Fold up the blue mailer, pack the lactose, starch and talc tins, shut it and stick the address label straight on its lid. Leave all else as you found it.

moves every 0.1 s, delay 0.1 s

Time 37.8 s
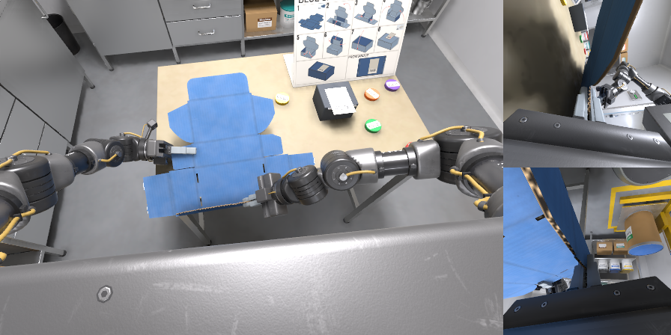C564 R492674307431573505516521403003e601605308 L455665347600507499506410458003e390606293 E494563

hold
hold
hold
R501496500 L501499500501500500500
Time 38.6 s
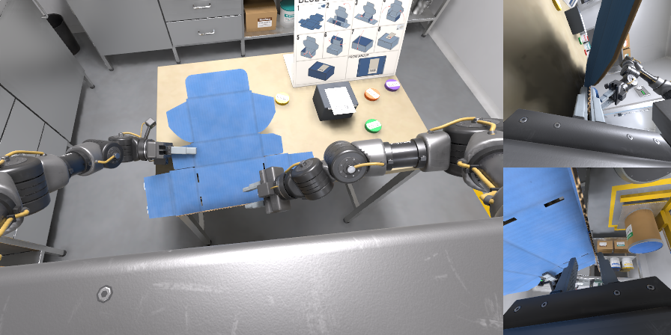C564 R494664308431573505516522404029e603601310 L455665346600509501508417445003e387605292 E494563

R521473514518480498500e517468510 L499499498523500504500
R523486516521476497500 L500501498523500504500
R524493517523474497500 L500502498524500505500
R524495517524474497500 L500503497524500505500
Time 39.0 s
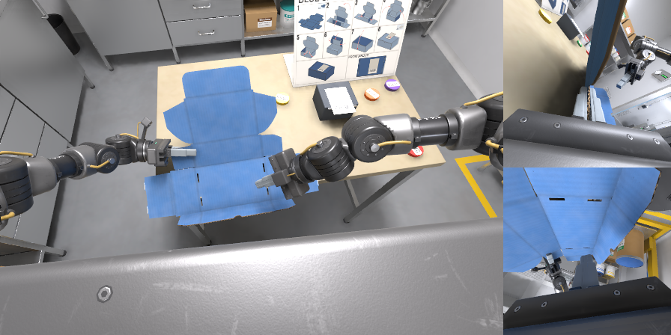C564 R503654314433574505544545422000e610588314 L456664345599513505512438422004e382603291 E494563

R524496516524474497500 L500505496524500505500
R524496517524474497500 L500506495524500504500
R524498519524475498500 L500507495523500504500
R525499522523475500500 L500508494523500504500
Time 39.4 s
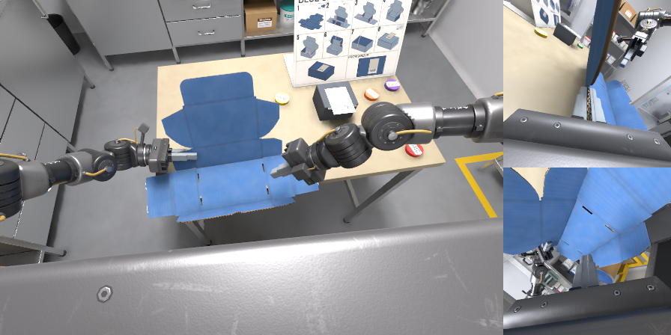C564 R513652321434575506568563463000e618581312 L456666343598516510514467407004e379601290 E494563

R528502526521475503500e517486491 L501509493523500504500
R529506532517476506500 L501508492521500504500
R527512536509481511500 L501505495514501502500
R524517539501486515500
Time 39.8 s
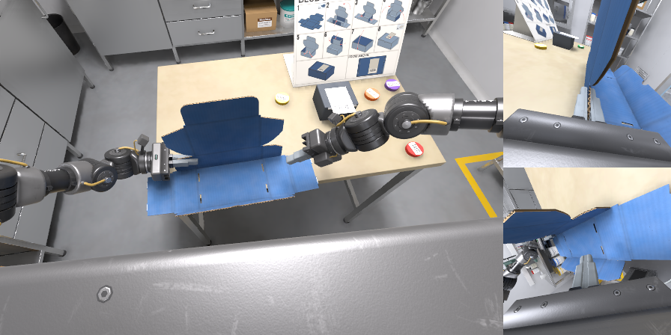C564 R524654333428569502569572505000e624576309 L456669341597518515516497401003e377602288 E494563

R522520539495490517500 L500501500
R519519536493493516500
R512512523495496510500
R504504508498499504500
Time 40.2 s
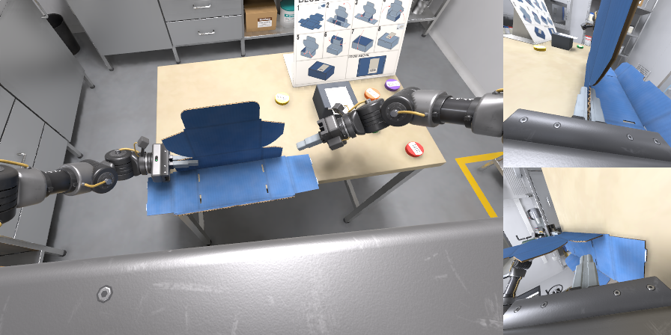C564 R533662348415551488551586508000e619581311 L456669340597517514515498401003e378602287 E494563

hold
hold
hold
R488513516499499501500
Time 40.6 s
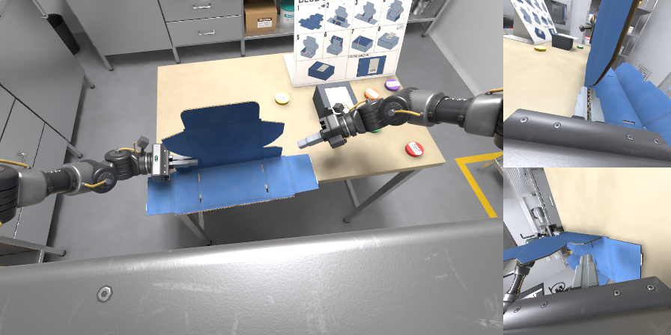C564 R533662349414550487549587508000e617583312 L456669340597517515515499401003e378602288 E494563

R476525529499499503500
R465525523
R464517507
R472509490502503499500
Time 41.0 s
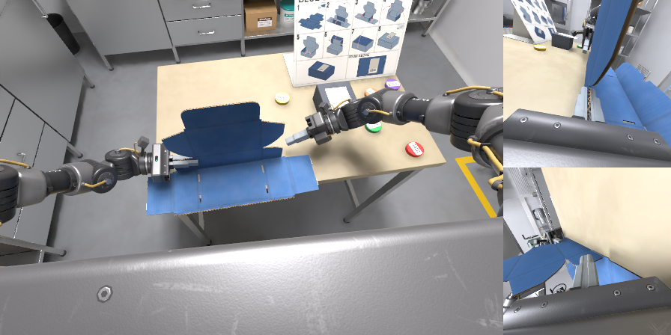C564 R524670356413547485546588508000e604590317 L456669340597517514515498401003e378602287 E494563

R483505477504506497500
R493501470508510491500
R495500466512514485500
R490499470516515481500
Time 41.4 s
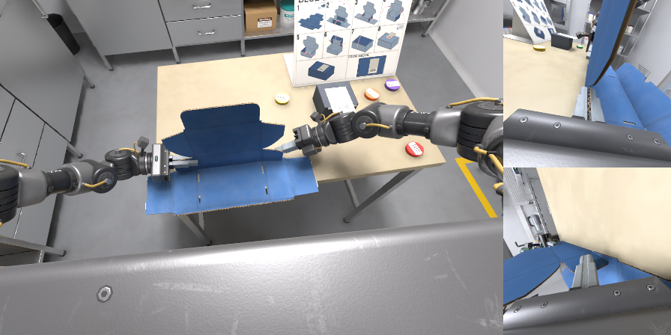C564 R517672349415553495552585509000e607593313 L456669340598517514514499401003e378602288 E494563

R482499474519515478500e506502494
R475498481520514475500
R470499487521513474500
R467501497520510474500
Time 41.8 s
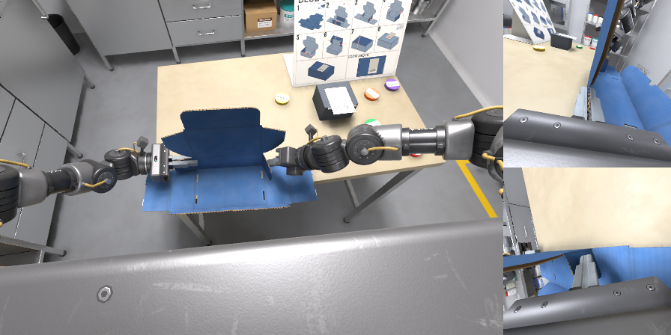C564 R510671338442575531581557514000e611593310 L456669340598517514514499401003e378602288 E494563

R465502506518507474500
R471500509513504482500
R484498506507501491500
R498490498495498504500
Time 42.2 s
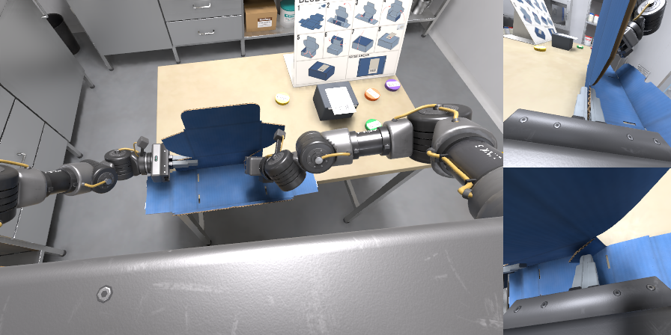C564 R499671339469579553595527515000e589601318 L456669340598517514515498401003e378602287 E494563

R506473490483494517540
R514465480474498523540e549474496
R519467471469506522540e546473494
R523478463466518516540
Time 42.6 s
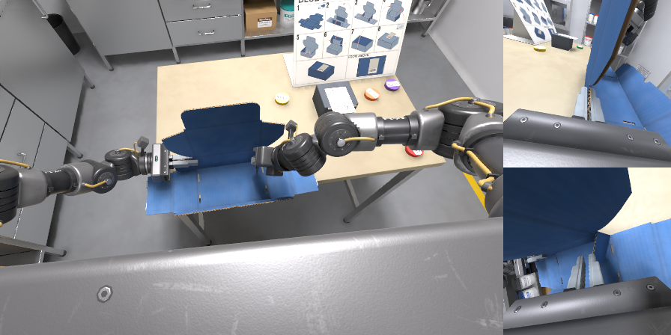C564 R501661334450581532586550508016e597596317 L456669340598517514515499401003e377602287 E494563

R526489458464527510540
R529496456463532506528
R531498456462533505500
R532498456462534504500
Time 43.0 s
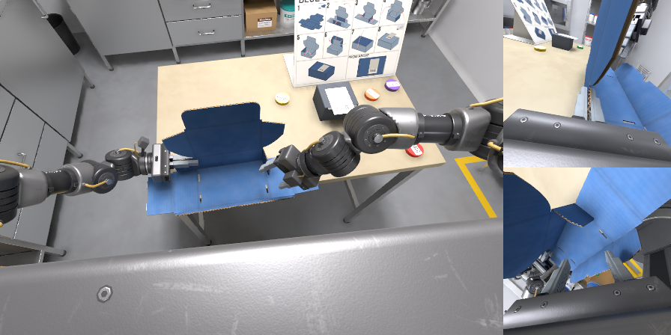C564 R513657317446583512570552450066e612591312 L456669340597517515515499401003e378602287 E494563

R532498455462534504500
R530505457464533504500e535495469
R528515459465531504500e534499463
R520533470474523503500e521511466
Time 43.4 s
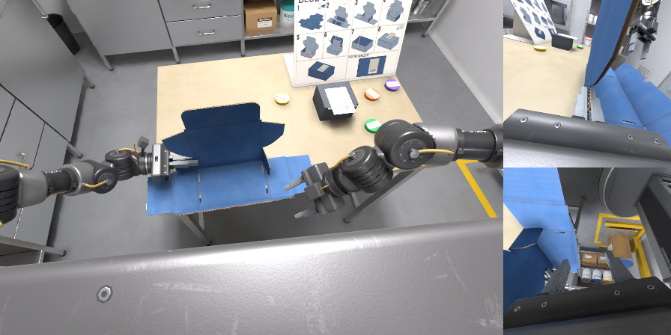C564 R525657299442582495531517406066e625588301 L456669340597517514515499401003e378602287 E494563

R511553485487511502500e504523475
R501549506499503501500e493522490
R495525526505500501500
R491505538508500501500
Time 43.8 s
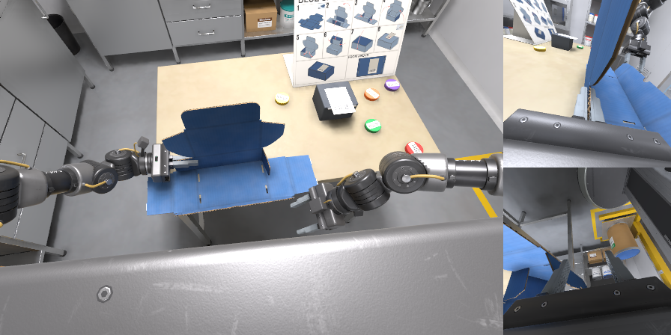C564 R528674295439579491516501401066e628595292 L456669340597517514515499401003e378602288 E494563

R490499541509500501500
R485498536507500501500
R478497530504500501460
R471497519501500500460
